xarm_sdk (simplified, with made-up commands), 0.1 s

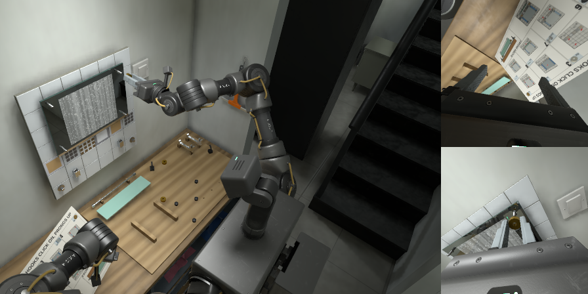R 672 -188 652, 100 -5 0, -5 -94 -34, 24. L 466 239 267, 41 -11 -90, 78 55 29, 110. Base. Camera -57 506 1315, 31 -64 -70, -84 -54 12
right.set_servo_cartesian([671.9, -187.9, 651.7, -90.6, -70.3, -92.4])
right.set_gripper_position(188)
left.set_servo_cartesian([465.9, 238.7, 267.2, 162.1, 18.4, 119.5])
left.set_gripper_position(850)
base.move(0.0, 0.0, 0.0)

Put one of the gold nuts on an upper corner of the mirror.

right.set_servo_cartesian([686.4, -189.0, 652.0, -89.5, -69.9, -93.4])
right.set_gripper_position(119)
left.set_servo_cartesian([466.6, 238.5, 266.9, 162.2, 18.4, 119.5])
